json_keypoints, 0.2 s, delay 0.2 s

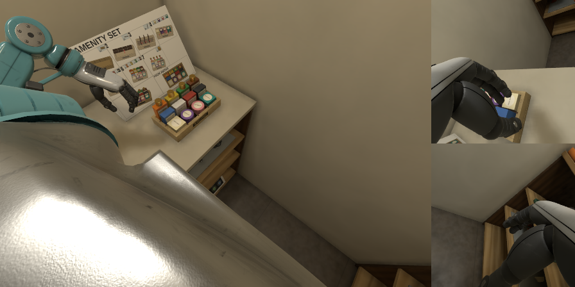R 138 -321 735, 0 0 -100, 88 -48 0, 96, tips 15 -12 123, 21 106 124, 4 106 125. L 196 493 1068, -1 0 -100, -74 68 1, 34, tips 15 -22 124, 24 -71 126, 6 -71 125. Base. Head 40 58. Camera 85 44 1473, 40 34 -85, 65 -76 0
{"right": {"points": [138.8, -320.3, 855.2, 87.4, -292.8, 735.3, 189.3, -348.3, 735.0], "thumb": [15.0, -12.0, 123.1], "index": [21.2, 105.6, 124.2], "middle": [4.1, 106.3, 125.3]}, "left": {"points": [197.0, 493.0, 1188.3, 176.5, 511.5, 1068.5, 216.2, 475.0, 1068.2], "thumb": [15.2, -22.4, 124.3], "index": [23.5, -71.5, 125.6], "middle": [6.5, -71.3, 125.3]}, "base": [0.0, 0.0, 0.000], "head": [0.702, 1.016]}

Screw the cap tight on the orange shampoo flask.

{"done": true}
